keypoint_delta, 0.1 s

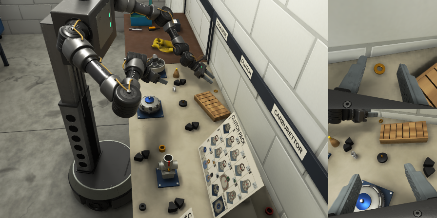R 3 817 1184, 60 64 48, 62 0 -78, 69. L 336 1020 1483, 80 55 -24, -29 0 -96, 49. Base. Camera 1105, 2 65 76, 100 -3 0

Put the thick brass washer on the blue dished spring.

R500500500 L507522493504497506500497498 B500500500
